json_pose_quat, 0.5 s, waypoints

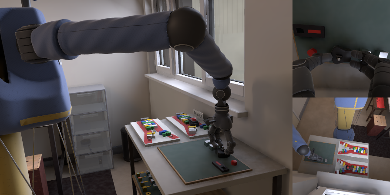R 767 -439 38, 0 0 -100, 15 99 0, 49, tips 0 -37 162, 15 35 162, -15 35 162. Camera 59 -1309 537, 37 90 -21, 92 -39 -7
{"arm": {"position": [0.767, -0.439, 0.038], "rotation": [0.000, -0.076, -0.997, -0.001], "gripper": 0.049, "thumb": [0.000, -0.037, 0.162], "index": [0.015, 0.035, 0.162], "middle": [-0.015, 0.035, 0.162]}}

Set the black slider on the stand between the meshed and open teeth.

{"arm": {"position": [0.754, -0.398, 0.068], "rotation": [-0.001, -0.072, -0.997, -0.002], "gripper": 0.034, "thumb": [0.000, -0.033, 0.160], "index": [0.015, 0.032, 0.160], "middle": [-0.015, 0.031, 0.159]}}
